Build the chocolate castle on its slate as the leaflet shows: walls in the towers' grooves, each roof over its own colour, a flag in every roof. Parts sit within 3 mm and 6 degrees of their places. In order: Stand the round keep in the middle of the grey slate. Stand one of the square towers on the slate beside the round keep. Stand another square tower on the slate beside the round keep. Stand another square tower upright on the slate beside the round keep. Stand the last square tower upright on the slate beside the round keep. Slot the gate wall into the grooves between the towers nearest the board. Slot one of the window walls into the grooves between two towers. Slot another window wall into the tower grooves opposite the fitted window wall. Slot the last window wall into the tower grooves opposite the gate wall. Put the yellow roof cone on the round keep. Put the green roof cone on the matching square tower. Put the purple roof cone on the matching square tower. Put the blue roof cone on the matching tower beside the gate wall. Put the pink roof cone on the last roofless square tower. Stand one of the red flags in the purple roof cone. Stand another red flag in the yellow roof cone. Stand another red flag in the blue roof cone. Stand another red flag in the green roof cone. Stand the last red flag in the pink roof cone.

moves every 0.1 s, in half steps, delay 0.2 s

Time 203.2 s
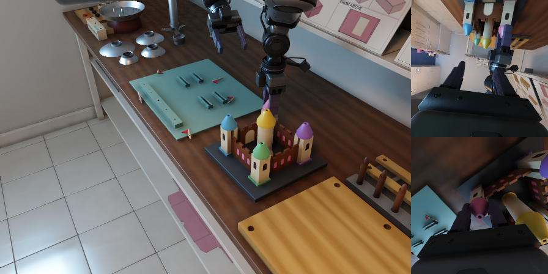C538 R539657488499600500516500401042e535548427 L513618511523542412597499525064e447530593

hold
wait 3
R497504502501500502524
hold
hold
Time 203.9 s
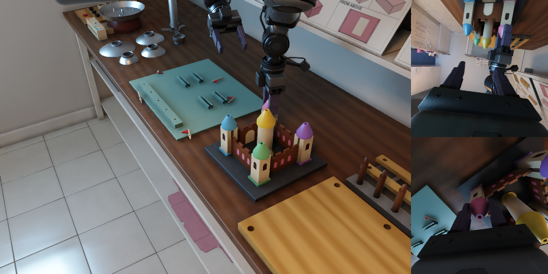C538 R539657488499600499516500401042e535548427 L513618511523542412597499525064e447530593

hold
R498502501
hold
hold
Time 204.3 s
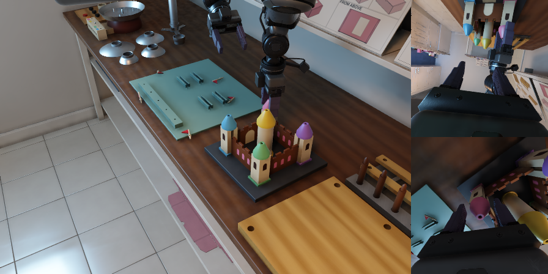C538 R539658488499600500516500401066e534548427 L513618511523542412597499525064e447530594

hold
L495508496501500502466
L486520490504500502500
L475536480514500503500
L465552472525500505500
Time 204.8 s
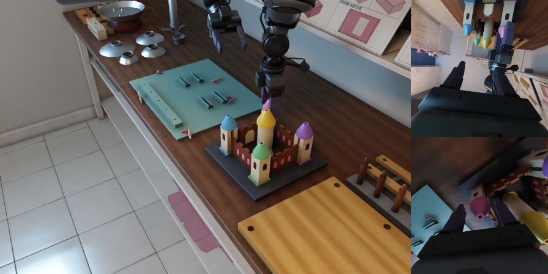C538 R539658489499600500516500401066e535548427 L512619510523543412597500525064e447531593

L458564468536500508500
L451570465544500509500e523516495
L448572464550502511500e532526491
L450570468550502511500
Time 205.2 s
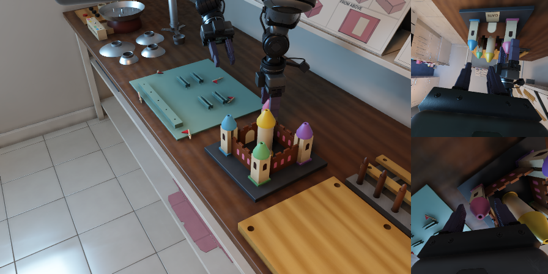C538 R539658488499600500516500401066e535548427 L502633503519565426597499525030e450534592

L448570467549502513500
L448570467549502513500
L449570469550502511500
L448570472550502511500
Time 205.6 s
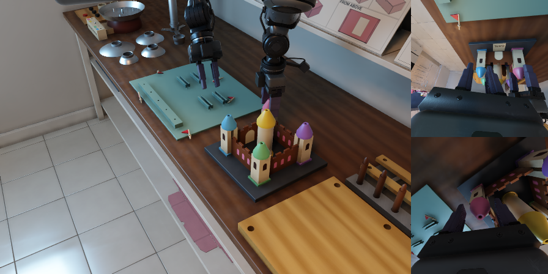C538 R539658489499600500516500401066e534548427 L492647496512586451597499523030e460546587

L452568474548502512500e578586418
L460564478544500512500e572584405
L470558484536500508500e551574410
L475556488528502506500
